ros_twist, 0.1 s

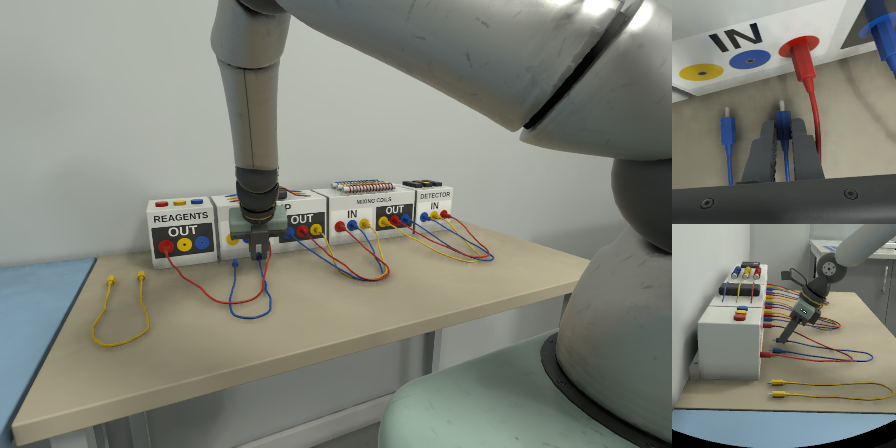R 690 149 808, 50 -9 -86, -19 -98 0, 12. Camera -57 323 1072, 87 -42 -25, -44 -90 1

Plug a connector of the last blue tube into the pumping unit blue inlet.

twist: {linear: {x: -0.003, y: 0.001, z: 0.154}, angular: {x: -0.05, y: 0.07, z: 0.17}}
gripper: {position: 0.000}
